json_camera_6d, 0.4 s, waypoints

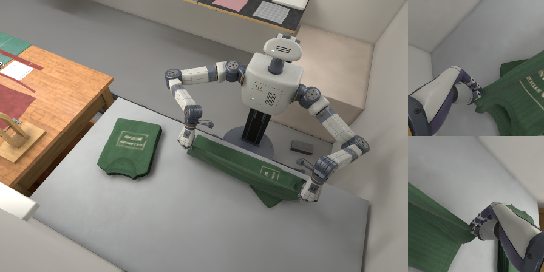R -73 52 1367, 5 38 92, -42 85 -32, 0, tips 16 41 125, 22 53 126, 3 50 126, -12 47 121, -28 49 109. L 472 284 1224, 4 38 92, 43 -84 33, 0, tips 15 -40 125, 22 -52 126, 7 -51 125, -13 -47 121, -28 -49 110. Base. Camera 1299, 4 -54 -84
{"right": {"position": [-0.073, 0.052, 1.367], "rotation": [0.904, 0.375, -0.206, -0.425, 0.846, -0.323], "gripper": 0.000, "thumb": [0.016, 0.041, 0.125], "index": [0.022, 0.053, 0.126], "middle": [0.003, 0.050, 0.126], "ring": [-0.012, 0.047, 0.121], "little": [-0.028, 0.049, 0.109]}, "left": {"position": [0.472, 0.284, 1.224], "rotation": [-0.901, -0.383, 0.202, 0.430, -0.841, 0.328], "gripper": 0.000, "thumb": [0.015, -0.040, 0.125], "index": [0.022, -0.052, 0.126], "middle": [0.007, -0.051, 0.125], "ring": [-0.013, -0.047, 0.121], "little": [-0.028, -0.049, 0.110]}, "base": [0.000, 0.000, 0.000]}

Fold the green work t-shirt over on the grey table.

{"right": {"position": [-0.084, 0.087, 1.378], "rotation": [0.904, 0.372, -0.209, -0.421, 0.861, -0.286], "gripper": 0.000, "thumb": [0.022, 0.082, 0.100], "index": [0.018, 0.027, 0.113], "middle": [0.006, 0.036, 0.118], "ring": [-0.012, 0.047, 0.121], "little": [-0.028, 0.049, 0.109]}, "left": {"position": [0.459, 0.317, 1.233], "rotation": [-0.904, -0.378, 0.201, 0.424, -0.857, 0.293], "gripper": 0.000, "thumb": [0.021, -0.082, 0.100], "index": [0.018, -0.026, 0.113], "middle": [0.005, -0.039, 0.119], "ring": [-0.013, -0.047, 0.121], "little": [-0.028, -0.049, 0.110]}, "base": [0.000, 0.000, 0.000]}
